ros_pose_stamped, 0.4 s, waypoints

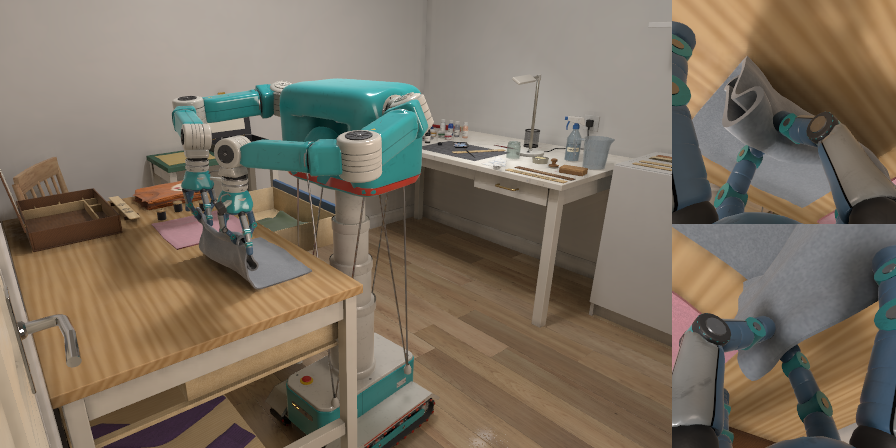R 487 -88 931, 9 -1 -100, 99 -10 9, 3, tips 0 -18 122, 75 0 122, 0 -1 123, -78 0 121. L 510 137 929, 8 -2 -100, 99 -12 8, 4, tips 0 -2 120, 75 0 121, 0 -20 121, -78 0 121. Base. Camera 1067 1123 1383, -62 -70 -35, -74 67 -2
right_pose: {position: {x: 0.4872, y: -0.0883, z: 0.9312}, orientation: {x: 0.740, y: 0.672, z: 0.030, w: 0.034}}
right_gripper: {position: 0.0031}
right_thumb: {thumb_x: 0.0000, thumb_y: -0.0176, thumb_z: 0.1218}
right_index: {index_x: 0.0753, index_y: 0.0000, index_z: 0.1219}
right_middle: {middle_x: 0.0000, middle_y: -0.0011, middle_z: 0.1232}
right_ring: {ring_x: -0.0778, ring_y: 0.0000, ring_z: 0.1212}
left_pose: {position: {x: 0.5096, y: 0.1365, z: 0.9293}, orientation: {x: 0.747, y: 0.664, z: 0.025, w: 0.033}}
left_gripper: {position: 0.0042}
left_thumb: {thumb_x: 0.0000, thumb_y: -0.0020, thumb_z: 0.1204}
left_index: {index_x: 0.0753, index_y: 0.0000, index_z: 0.1215}
left_middle: {middle_x: 0.0000, middle_y: -0.0195, middle_z: 0.1206}
left_ring: {ring_x: -0.0777, ring_y: 0.0000, ring_z: 0.1212}
base: {forward: 0.0000, left: 0.0000, turn_left: 0.000}

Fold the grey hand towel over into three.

right_pose: {position: {x: 0.4596, y: -0.0848, z: 0.9724}, orientation: {x: 0.739, y: 0.671, z: 0.048, w: 0.052}}
right_gripper: {position: 0.0000}
right_thumb: {thumb_x: 0.0000, thumb_y: -0.0052, thumb_z: 0.1152}
right_index: {index_x: 0.0748, index_y: 0.0000, index_z: 0.1221}
right_middle: {middle_x: 0.0000, middle_y: -0.0217, middle_z: 0.1078}
right_ring: {ring_x: -0.0775, ring_y: 0.0000, ring_z: 0.1214}
left_pose: {position: {x: 0.4822, y: 0.1398, z: 0.9705}, orientation: {x: 0.746, y: 0.663, z: 0.039, w: 0.048}}
left_gripper: {position: 0.0000}
left_thumb: {thumb_x: 0.0000, thumb_y: -0.0123, thumb_z: 0.1131}
left_index: {index_x: 0.0761, index_y: 0.0000, index_z: 0.1214}
left_middle: {middle_x: 0.0000, middle_y: -0.0035, middle_z: 0.1127}
left_ring: {ring_x: -0.0766, ring_y: 0.0000, ring_z: 0.1213}
